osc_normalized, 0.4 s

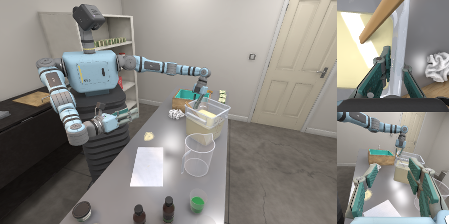R 452 102 335, -43 90 -4, 89 43 17, 60. L 291 580 191, 9 -30 -95, -93 -37 3, 8. Camera 1100 -38 699, -78 40 -49, 45 89 3

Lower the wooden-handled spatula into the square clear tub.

[0.001, 0.002, 0.000, 0.000, 0.000, 0.000, 0.00, -0.027, 0.014, -0.014, 0.008, -0.012, -0.037, 1.00]
